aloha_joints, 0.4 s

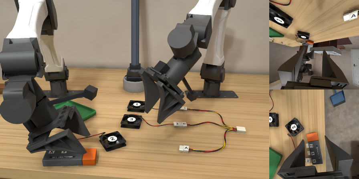R joints 9 36 78 65 64 97, 472 -122 867, -4 43 -90, 100 4 -3, 66. L joints 30 3 117 18 67 -22, 389 54 895, 35 -64 -68, 88 48 -1, 60. Camera 1000 4 1240, -91 -1 -41, -1 100 0
[0.521, 0.060, 2.035, 0.308, 1.176, -0.393, 0.79, 0.154, 0.625, 1.359, 1.128, 1.123, 1.700, 0.88]

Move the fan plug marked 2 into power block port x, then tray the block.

[0.521, 0.060, 2.035, 0.308, 1.176, -0.393, 0.79, 0.168, 0.660, 1.482, 0.977, 1.117, 1.721, 0.87]
